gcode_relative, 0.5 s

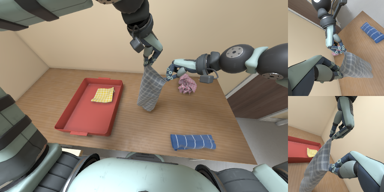R 419 -74 353, -5 39 -92, 74 63 23, 0, tips 11 41 103, 18 37 104, 5 46 106, -8 37 47. L 426 21 417, 6 28 -96, -49 84 21, 0, tips 13 -35 106, 20 -47 107, 6 -39 106, -8 -36 47. Base. Head 5 55. Camera 125 5 639, 57 5 -82, 9 -100 0

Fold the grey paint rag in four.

T1 G91 G1 X-7.8 Y5.9 Z-4.3 A2.0 B-1.3 C3.9 S0.0
T2 G91 G1 X-2.7 Y-2.7 Z4.9 A3.9 B-1.5 C-5.8 S0.6
